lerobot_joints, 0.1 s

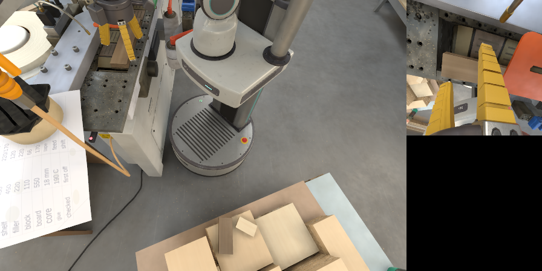R joints 32 12 141 22 -17, 296 -146 634, 7 -5 -100, -26 -96 2, 89. Torso joints 463. Camera 469 378 1039, -32 -31 -90, -74 68 3
{"j1.pos": 31.8, "j2.pos": 11.8, "j3.pos": 140.7, "j4.pos": 22.5, "j5.pos": -16.6, "grip.pos": 88, "t1.pos": 462.7}

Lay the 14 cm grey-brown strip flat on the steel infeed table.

{"j1.pos": 27.5, "j2.pos": 2.4, "j3.pos": 142.7, "j4.pos": 23.3, "j5.pos": -13.8, "grip.pos": 100, "t1.pos": 462.8}
